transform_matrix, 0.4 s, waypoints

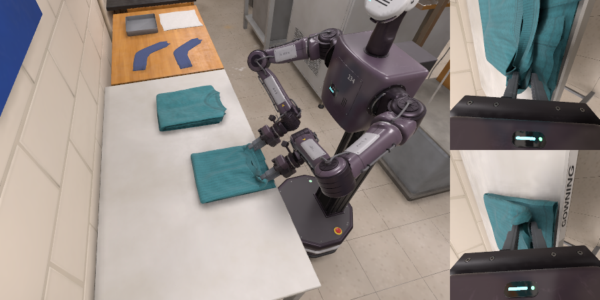R 426 -80 35, 79 -1 -62, -62 -1 -79, 22. L 428 95 35, 79 0 -61, -61 0 -79, 22. Base. Camera 748 682 987, -16 -63 -76, -97 25 -1
right matrix: 0.000 -0.617 0.787 0.426 -1.000 -0.007 -0.006 -0.080 0.010 -0.787 -0.617 0.035; gripper: 0.022
left matrix: -0.005 -0.615 0.789 0.428 -1.000 0.003 -0.005 0.095 0.001 -0.789 -0.615 0.035; gripper: 0.022
base: 0.000 0.000 0.000

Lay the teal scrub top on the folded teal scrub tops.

right matrix: -0.007 -0.645 0.764 0.394 -1.000 0.005 -0.005 -0.078 0.000 -0.764 -0.645 0.049
left matrix: -0.014 -0.644 0.765 0.398 -1.000 0.007 -0.013 0.096 0.003 -0.765 -0.644 0.049
